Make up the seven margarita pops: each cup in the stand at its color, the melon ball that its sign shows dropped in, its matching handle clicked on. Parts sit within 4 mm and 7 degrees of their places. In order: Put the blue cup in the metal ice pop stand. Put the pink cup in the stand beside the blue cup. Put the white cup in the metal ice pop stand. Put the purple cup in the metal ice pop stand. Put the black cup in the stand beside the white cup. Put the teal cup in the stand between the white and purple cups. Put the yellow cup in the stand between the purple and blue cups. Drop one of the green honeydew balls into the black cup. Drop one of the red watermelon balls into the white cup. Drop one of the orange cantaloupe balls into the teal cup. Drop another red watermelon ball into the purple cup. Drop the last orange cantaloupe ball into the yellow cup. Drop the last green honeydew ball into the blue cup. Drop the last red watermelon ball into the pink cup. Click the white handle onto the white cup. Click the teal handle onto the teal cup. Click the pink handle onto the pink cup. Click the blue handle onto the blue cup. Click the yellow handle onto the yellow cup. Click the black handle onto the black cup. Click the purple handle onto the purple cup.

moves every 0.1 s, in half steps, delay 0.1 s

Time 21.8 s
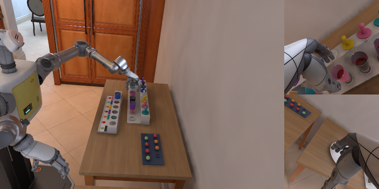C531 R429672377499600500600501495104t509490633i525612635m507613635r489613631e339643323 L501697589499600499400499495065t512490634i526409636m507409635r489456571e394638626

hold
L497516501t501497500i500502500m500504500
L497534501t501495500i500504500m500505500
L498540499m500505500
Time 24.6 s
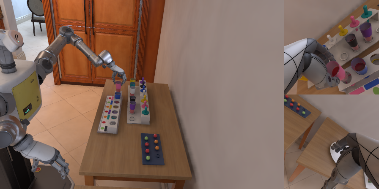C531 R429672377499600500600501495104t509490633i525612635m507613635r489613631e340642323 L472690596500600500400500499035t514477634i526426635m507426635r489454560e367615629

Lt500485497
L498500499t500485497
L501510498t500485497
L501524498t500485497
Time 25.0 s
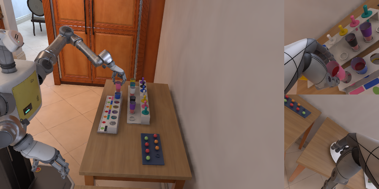C531 R429672377499600500600501495104t509490633i525612635m507613635r489613631e340643323 L472691596500600500400500499036t514477634i526426635m507426635r489454560e367615629

L499538497t500485497
L498546499t500485497
L497544501t500485497
L497536501t500485497
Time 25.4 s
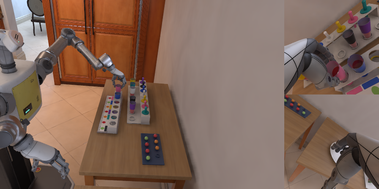C531 R429672377499600500600501495104t509490633i525612635m507613635r489613631e340643323 L472697595500600500400500499035t514477634i526426635m507426635r489454560e369619629

L496526498t500485497
L496520498t500485497
L498510499t500485497
Lt500485497
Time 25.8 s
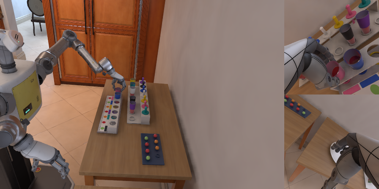C531 R429672377499600500600501495104t509490633i525612635m507613635r489613631e339643323 L472705595500600500400500499035t514477634i526426635m507426635r489454560e371623630

Lt500485497
Lt499485497
Lt499489498i499505499m500505499
L498500499t500496500i500502500m500502500
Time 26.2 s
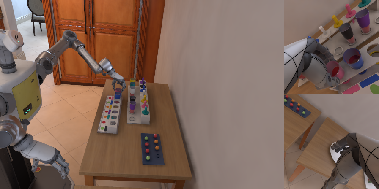C531 R429672377499600500600501495104t509490633i525612635m507613635r489613631e339643323 L472705595500600500400500499036t514477634i526426635m507426635r489454560e371623630

Lt500501500i500499500m500499500
hold
Li500499500
Lt500501500i500499500m500499500
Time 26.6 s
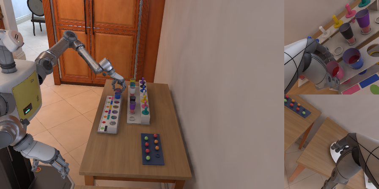C531 R429672377499600500600501495104t509490633i525612635m507613635r489613631e340643323 L472706595500600500400500499039t514479634i526424635m507424636r489454560e371623630

Lt500503500i500497500m500497500
L497498501t499506500i500493500m500491500r500501503
L497496501t499508500i500490500m500489500r500501506
L497484501t499509500i500489500m500489500r500501506
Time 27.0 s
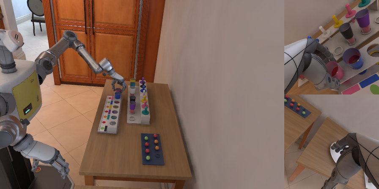C531 R429672377499600500600501495104t509490633i525612635m507613635r489613631e340643323 L472706595500600500400500499046t513482634i526420636m507420636r489454561e371623630

L500470500t499505500i500492500r500501506
L504452502r500501505
L511444505r500501504
L531456514
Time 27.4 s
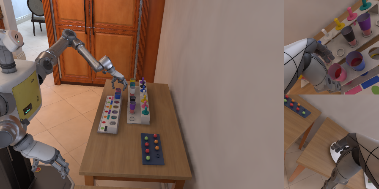C531 R429672377499600500600501495104t509490633i525612635m507613635r489613631e340643323 L472702596500600500400500499064t512490634i526410636m507410636r489455568e370620630

L551476523500498500500
L569496531500496500500
L578508537e561548497
L574514535501498498500e561542492
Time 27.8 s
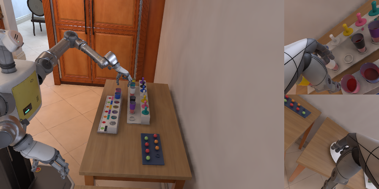C531 R428672377500600500600500495104t509490633i525612635m507613635r489613631e340643323 L483694600500600499400499497065t512490634i526409636m507409636r489456571e376625630

L565510531501496498500
L548508524
L533504515
L516502507
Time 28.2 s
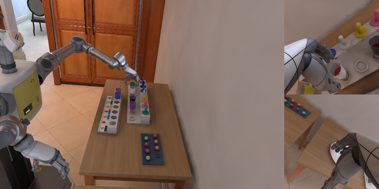C531 R429672377499600500600501495104t509490633i525612635m507613635r489613631e340643323 L497697607499600499400499496065t512490634i526409636m507409636r489456571e387632628

hold
hold
L496498500
hold
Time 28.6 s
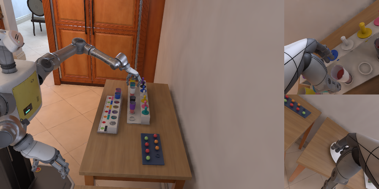C531 R429672377499600500600501495104t509490633i525612635m507613635r489613631e339643323 L500697608500600499400500495065t512490634i526409636m507409636r489456571e389634627

hold
L498514499t500497500i500503500m500504500
L498532499t501496500i500505500m500505500
L498538499t501496500m500505500
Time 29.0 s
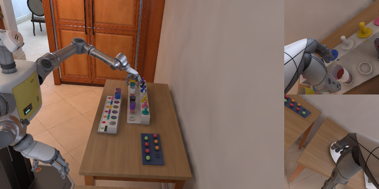C531 R429672377499600500600501495104t509490633i525612635m507613635r489613631e339643323 L500699608500600499400500495063t512489634i526409636m507410636r489456571e389634628

L497534501t501496500i500505500m500506500
L497520501t501496500i500505500m500506500
Lt501496500i500505500m500506500
Lt501496500i500505500m500506500
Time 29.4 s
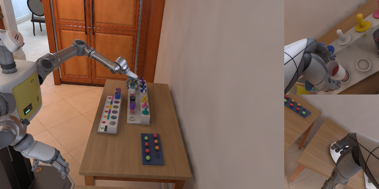C531 R429672377499600500600501495104t509490633i525612635m507613635r489613631e339643323 L500706608500600499400500495051t513484634i526416636m507418636r489456571e389638628

Lt501496500i500506500m500506500
Lt501496500i500506500m500506500
Lt501495500i500506500m500506500
Lt500500499i500506500m500501500
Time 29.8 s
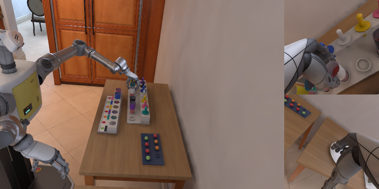C531 R429672377499600500600501495104t509490633i525612635m507613635r489613631e339643323 L500706608500600499400500495039t514480634i526423636m507425636r489456571e389638628

L498496499t500498500i500501500m500502499
L498482499t501492499i499502499m500504498
L497464497t501486498i499504499m500506498r500500497
L496438489t501483497i499507498m500508497
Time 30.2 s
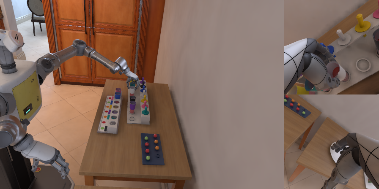C531 R429672377499600500600501495104t509490633i525612635m507613635r489613631e339643323 L500705608500600499400500495037t514479634i526426636m507427636r489456571e389637628

L492420479t501485497r500500497
L485420456t501485497i499508498m500509497r500500497
L478432431t501484497r500500497
L471458413t501485497r500499497
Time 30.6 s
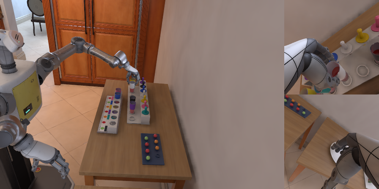C531 R429672377499600500600501495104t509490633i525612635m507613635r489613631e339643323 L498690603500600499400500495035t514478634i526426635m507427635r489456567e388631628

L468480400500502500500t501484497r500499497
L467496393t501484497r500499497
L466502390t501484497r500499497e531512490
L465502392499502502500t501484497
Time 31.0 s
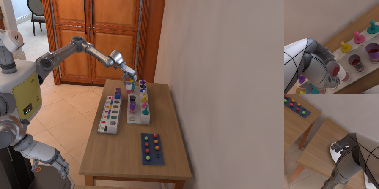C531 R429672377499600500600501495104t509490633i525612635m507613635r489613631e340643323 L492685582500600500400500496035t514478634i526426635m507427635r489455563e389631627

L467502393t501484497r500499498
L467504393t501484497
L467504393500502500500t501484497
L467504393t501484497
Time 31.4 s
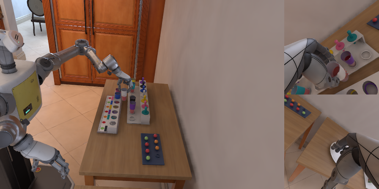C531 R429672377499600500600501495104t509490633i525612635m507613635r489613631e340643323 L485686559500600500400500496035t514478634i526426635m507427635r489454560e398636624

L466504395499502502500t501484497e570530461
L466504395t501484497e574528452
L467502398t501484497e577528445
L470502410500502500500t501484497e568526447
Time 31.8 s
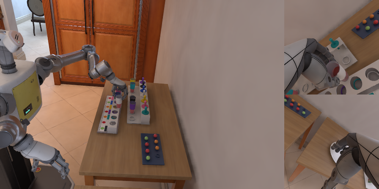C531 R429672377499600500600501495104t509490633i525612635m507613635r489613631e340643323 L478687536500600500400500498035t514478634i526426635m507427635r489454560e413642616

L475504428t501484497m499508498
L482510452t501484497
L489516475t501484497
L495512491t501484497
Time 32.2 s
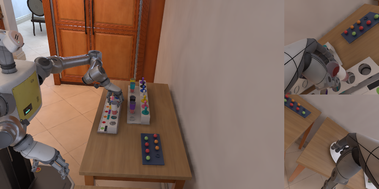C531 R429672377499600500600501495104t509490633i525612635m507613635r489613631e340643323 L474688520500600500400500498035t514478634i526426635m507427636r489454560e425648606

Lt501484497
Lt501484497
Lt501484497
L497500501t501484497
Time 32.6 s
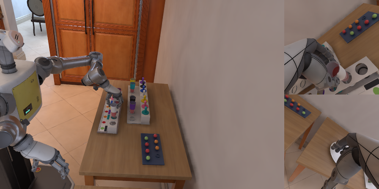C531 R429672377499600500600501495104t509490633i525612635m507613635r489613631e339643323 L473690518500600500400500498035t514478634i526426635m506427636r489454560e426649605

L498512504t501484497
L500524504t500484497
L500540504t500484497
L501548503t500484497
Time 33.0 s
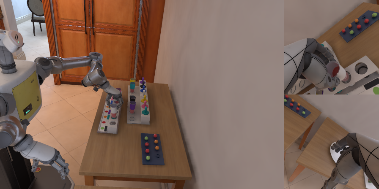C531 R429672377499600500600501495104t509490633i525612635m507613635r489613631e339643323 L473693518500600500400500498035t514478634i526426635m506427636r489454560e425651605

L499546502t500484497
L497538501t500484497
L497530501t500484497
L497520501t500484497
